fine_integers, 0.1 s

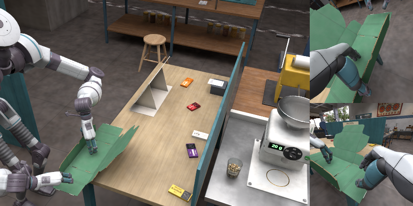R 612 -275 846, 2 61 -79, 92 30 25, 41, tips 21 27 153, 29 89 155, 6 89 154. L 569 34 821, -19 16 -97, -76 60 25, 117, tips 22 8 152, 30 -130 153, 6 -129 155. Base. Camera 1396 -1086 2135, -27 75 -60, 93 36 3
61198,-27472,84618,-14960,-22385,-7796,4146,2131,2713,15344,2949,8892,15483,585,8906,15448,56863,3421,82077,13191,-27204,-3487,11728,2197,809,15247,2988,-13000,15345,588,-12919,15515,0,0,0

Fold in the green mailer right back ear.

62978,-27248,84531,-14422,-20860,-7339,4146,2151,2734,15332,2946,8897,15481,588,8910,15444,56788,3716,81225,13164,-26873,-3991,11880,2296,808,15247,2983,-13028,15317,284,-13334,15508,-3,-3,2
